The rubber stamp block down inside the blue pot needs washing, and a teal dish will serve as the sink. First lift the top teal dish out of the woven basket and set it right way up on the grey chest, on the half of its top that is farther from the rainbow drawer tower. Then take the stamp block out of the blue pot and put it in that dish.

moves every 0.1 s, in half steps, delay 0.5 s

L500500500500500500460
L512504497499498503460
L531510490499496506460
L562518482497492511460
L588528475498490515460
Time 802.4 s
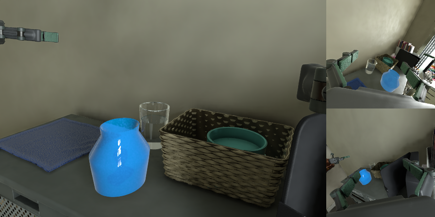C518 R542514298497507600600501503138e499570189 L430517423599507510510491401138e303548366

L601532472497488518460
L600532471497488518460
L592532473496488517460
L578528474498490515460e539330592
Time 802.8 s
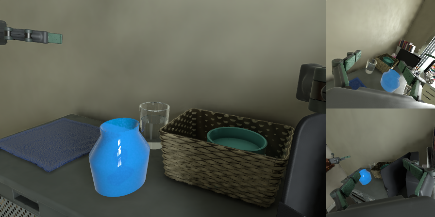C518 R542514298497507600600501503138e499570189 L435519422599510512512490401117e303545369

L564524478497492514460e551414567
L558520483497492514463e560502547
L560520486496492512500
L577524483498490515500
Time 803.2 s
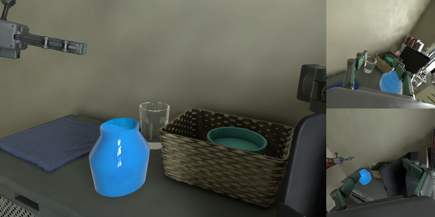C518 R542514298497507600600501503138e499570189 L452524417596520518520490403080e305522384

L597530477497488518500
L614534471497486521500
L619536468495484522500
L620536465496484524500e683552539
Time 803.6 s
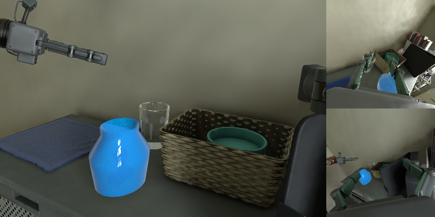C518 R542514298497507600600501503138e499570189 L463528414594527522525490404044e314516394

L618536466496484524500e682522535
L618538466496484524500e679506525
L619540468496484524500e677500512
L617544469496484524500
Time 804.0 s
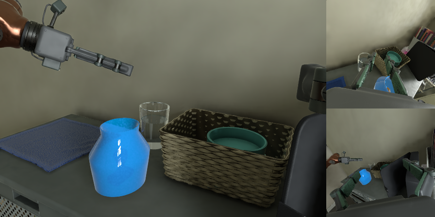C518 R543514298497507600600501503138e499570189 L480534410589537528533491406034e338532401

L618546473496484524500
L612552479495484522500
L604554489495486522500
L583554500496488519500
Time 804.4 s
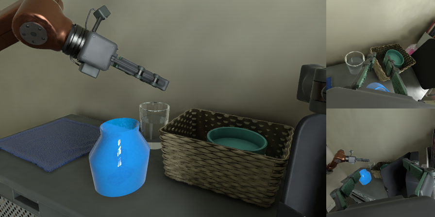C518 R543514298497507600600501503138e499570189 L500540404580549535543494410034e368535406

L557546512497490514500
L531532511498494508500
L511516510
hold
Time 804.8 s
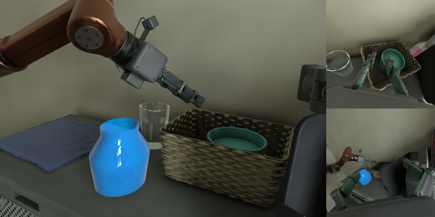C518 R543514298497507600600501503138e499570189 L520549401569560540551498414034e395535402

hold
hold
L509516506
L517532513
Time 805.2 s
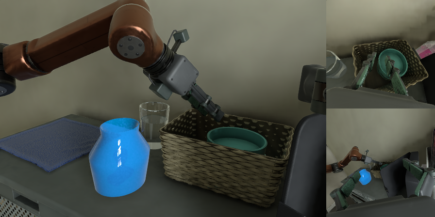C518 R543514298497507600600501503138e499570189 L527555402563565542555500417034e405534399

L525550517
L528554518
L525552517
L521546515
L514530510
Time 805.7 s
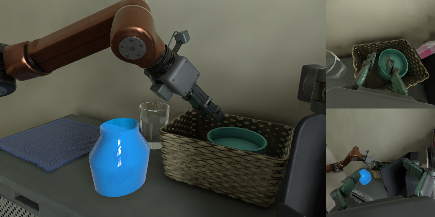C518 R543514298497507600600501503138e499570189 L528556403563565542555500417034e405535398

L508516505
hold
hold
hold
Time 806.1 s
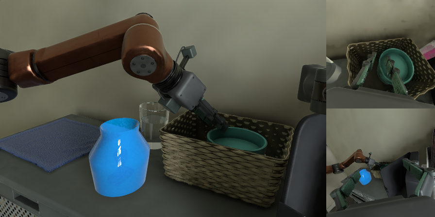C518 R543514298497507600600501503138e499570189 L532565406563565542555500417034e407538396

L500498500500500500466
hold
hold
hold
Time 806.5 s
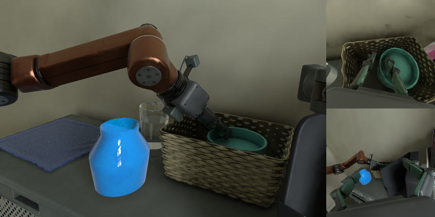C518 R543514298497507600600501503138e499570189 L534568407563565542555500417034e407538396

L498500501
hold
hold
hold
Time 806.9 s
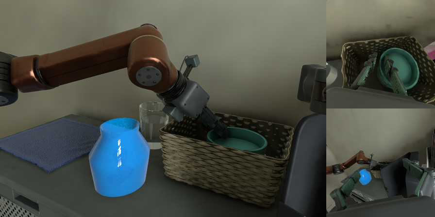C518 R543514298497507600600501503138e499570189 L534568407563565542555500417019e407538396

L500496500
L500476500
L500450500
L499418498
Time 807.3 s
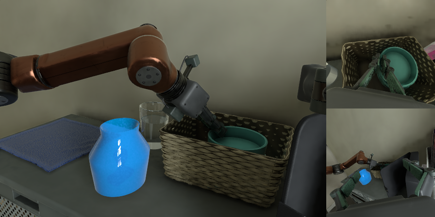C518 R543514298497507600600501503138e499570189 L534568407563565542555500417008e407538396

L497400499
L488388503
L472392508500498500500
L441412518500496500500
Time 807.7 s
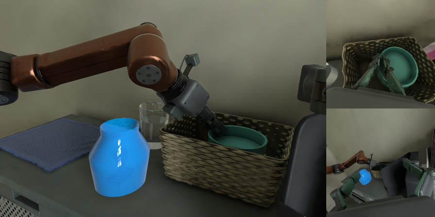C518 R543514298497507600600502503138e499570189 L534565407563565542555500417008e408537396

L409436529500492500500
L384464537498490501500
L372480540498490501500
L367490541498488501500
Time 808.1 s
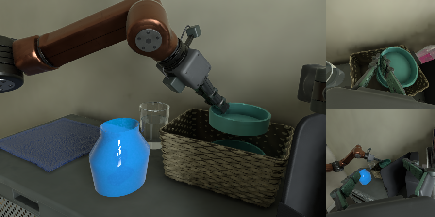C518 R543514298497507600600502503138e499570189 L532548407563565542555500417007e409529399

L367492541500488500500
L366494542500488500500
L366494542500488500500
L366494542498488501500
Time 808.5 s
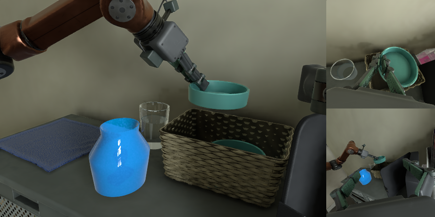C518 R543514298497507600600501503138e499570189 L516539412561565545559500419007e396526405

L366494542499488503500
L366494542499490503500e374488494
L367496541501490502500e369486487
L370512541500490500500
